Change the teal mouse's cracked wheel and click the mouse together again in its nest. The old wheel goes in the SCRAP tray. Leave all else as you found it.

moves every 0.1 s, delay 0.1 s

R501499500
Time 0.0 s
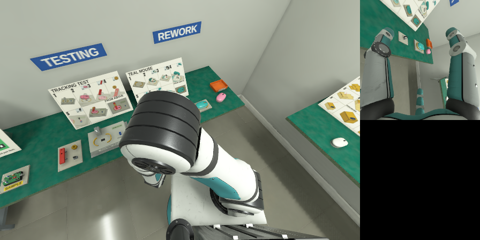C557 R493666333530534589595486473158t500410647i585472647m553573647r447573647l415472647e494545273

B504500500
B515500500
B528500500
B538500500
B541500500
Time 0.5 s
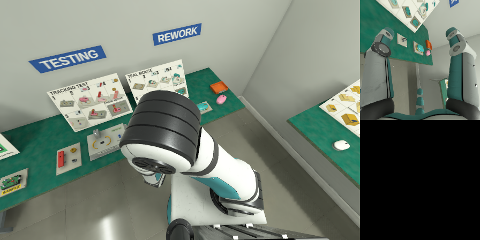C557 R493666334530534589595486473158t500410647i585472647m553573647r447573647l415472647e494545274

B537500500
B527500500
B513500500
hold
hold
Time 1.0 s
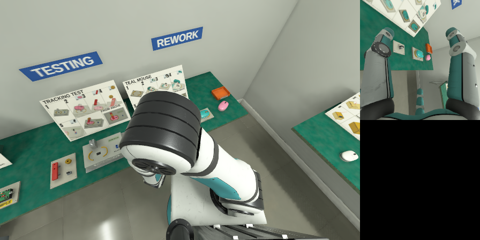C557 R493666332530534589595486474158t500410647i585472647m553573647r447573647l415472647e494545272

hold
hold
hold
hold
hold
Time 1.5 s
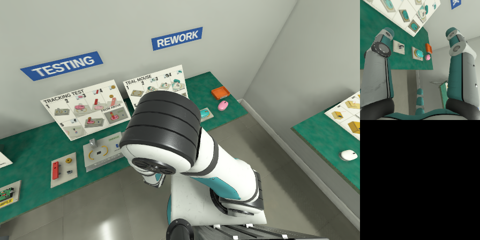C557 R493666333530534589595486473158t500410647i585472647m553573647r447573647l415472647e494545273

hold
Ri503499499l497499499
Ri512496494l488496494
Ri519494489l481494489
hold
Ri513496491l487496491
Ri511497492l489497492
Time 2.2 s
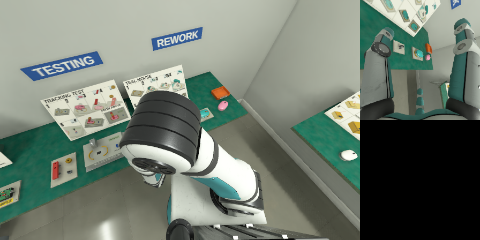C557 R493666333530534589595486473158t500410647i603466637m553573647r447573647l397466637e494545273

Ri508497493l492497493
hold
R502499501500501500500t500501500i502499498m499499500r501499500l498499498
R506500508499508501500t500504500m497496500r503496500
R511500517497519502500t500508500m496494500r504494500
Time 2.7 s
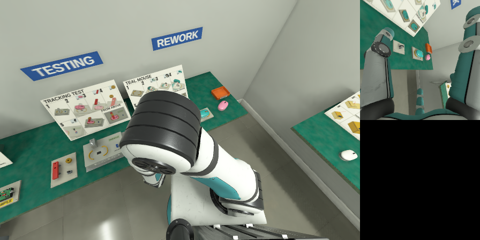C557 R493666333530534589595486473158t500410647i612463630m553572647r447572647l388463630e494545273

R516501525495528503500t500510500m495492500r505492500
R519501529494534505500t500510500m494492500r506492500
R520501531493537506500t500508500m494492500r506492500
R520501531492538508500t500506500m494492500r506492500
R520501530492537510500t500505500m494491500r506491500
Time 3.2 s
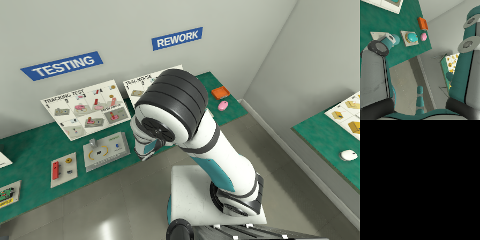C557 R504667347570546554566487426132t500425647i613463629m544560647r456560647l387463629e500547292

R520501530493536511500t500506500m494491500r506491500
R520501529493536512500t500507500m494491500r506491500
R521502529494536514500t500508500m493491500r507491500
R522502529495535516500t500508500m493491500r507491500
R523502528497535517500t500508500m493491500r507491500
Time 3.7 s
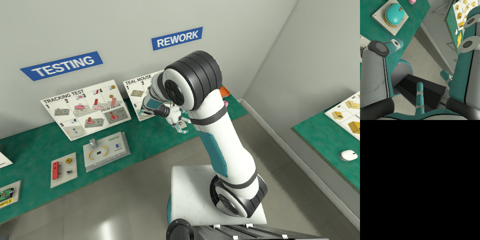C557 R513669359576565500513485402107t500434647i613463629m535548647r465548647l387463629e508550308

R523503528498534518500t500508500m493491500r507491500
R524504529500534519500t500508500m497496500r503496500
R526505530503533520500t500508500m497496500r503496500
R527506530505533520500t500509499m498497498r503497498
R527507530506531520500t500505499
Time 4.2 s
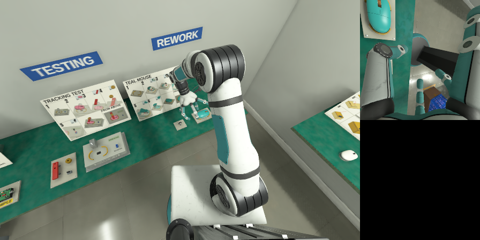C557 R524672374536585461458477412082t500447647i613463629m528538647r472538647l387463629e527555322

R527509530507528518500t500505500r501498499
R527512530508524516500t500504500
R526514529509522514500t500504499
R524518527508519511500t500503499i499500501m498497499r502497499l501500501
R522521524507515509500i500501500m500499500r501500500l500501500
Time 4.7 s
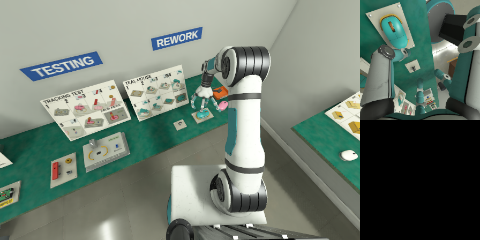C557 R537678391487594467428468438072t500455646i613463629m526535645r474535646l387463629e545559329

R517524519506511507500i501500500l499500500
R512524513505508505500r499501500
R506520507504505502500m500501501
R503515502503503501500
R501509499
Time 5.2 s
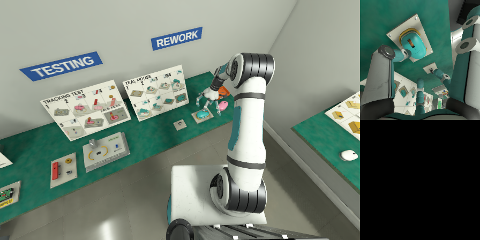C557 R544690401471594480421465450070t500457646i613463629m525534645r475535645l387463629e553567334

hold
hold
R500498499500501500500
hold
R501499499
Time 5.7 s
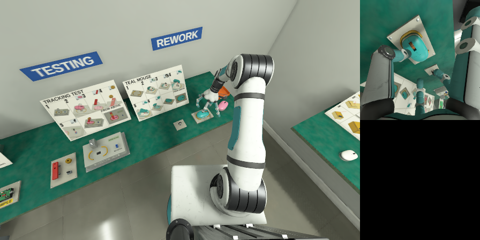C557 R544693401471594481420465450070t500457646i612464630m525535646r475535645l388464630e554568335

hold
hold
hold
R501498499
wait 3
Rt500478501i504498495m496495502r504495502l496498495
Ri495502505l505502505
